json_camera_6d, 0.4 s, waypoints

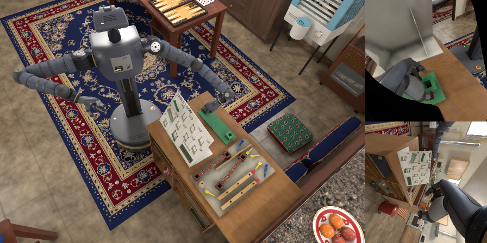R -465 -37 1308, 44 88 18, 82 -48 31, 30, tips 15 16 124, 15 78 125, 6 43 74, -10 40 66, -21 39 60. L 173 -100 1722, -24 23 94, 81 -49 32, 40, tips 15 -9 125, 15 -84 125, 6 -43 74, -10 -40 66, -22 -39 59. Base. Camera 1499, 4 -50 -87
{"right": {"position": [-0.465, -0.037, 1.308], "rotation": [-0.359, -0.008, 0.933, 0.822, -0.475, 0.313], "gripper": 0.030, "thumb": [0.015, 0.016, 0.124], "index": [0.015, 0.078, 0.125], "middle": [0.006, 0.043, 0.074], "ring": [-0.010, 0.040, 0.066], "little": [-0.021, 0.039, 0.060]}, "left": {"position": [0.173, -0.100, 1.722], "rotation": [-0.534, -0.843, 0.068, 0.811, -0.488, 0.322], "gripper": 0.040, "thumb": [0.015, -0.009, 0.125], "index": [0.015, -0.084, 0.125], "middle": [0.006, -0.043, 0.074], "ring": [-0.010, -0.040, 0.066], "little": [-0.022, -0.039, 0.059]}, "base": [0.000, 0.000, 0.000]}

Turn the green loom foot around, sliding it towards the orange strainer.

{"right": {"position": [-0.465, -0.036, 1.308], "rotation": [-0.359, -0.008, 0.933, 0.822, -0.475, 0.313], "gripper": 0.031, "thumb": [0.014, 0.015, 0.124], "index": [0.015, 0.078, 0.125], "middle": [0.006, 0.043, 0.074], "ring": [-0.010, 0.040, 0.067], "little": [-0.021, 0.039, 0.059]}, "left": {"position": [0.176, -0.087, 1.742], "rotation": [-0.535, -0.842, 0.070, 0.812, -0.490, 0.318], "gripper": 0.040, "thumb": [0.015, -0.009, 0.124], "index": [0.015, -0.084, 0.125], "middle": [0.006, -0.043, 0.074], "ring": [-0.010, -0.040, 0.066], "little": [-0.021, -0.039, 0.059]}, "base": [0.000, 0.000, 0.000]}
